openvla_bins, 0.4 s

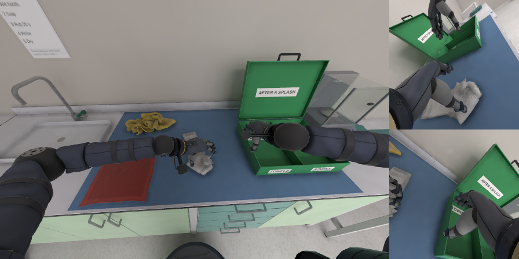R 233 44 549, 1 57 82, 3 -82 57, 80, tips 15 -1 124, 21 94 125, 3 95 125, -13 95 122, -28 96 107. L 39 128 587, 26 61 75, -85 51 -13, 96, tips 15 12 123, 21 -106 124, 4 -106 126, -13 -107 122, -28 -104 103. Base. Head -6 43. Camera 1477, 0 -73 -68

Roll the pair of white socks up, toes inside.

128 128 128 128 128 128 213 128 128 128 128 128 128 128 128 128 128 128 128 128 128 128 129 144 142 126 130 137 255 128 128 128 128 128 128 128 128 128 128 128 128 128 128 128 128 128 128 128 128
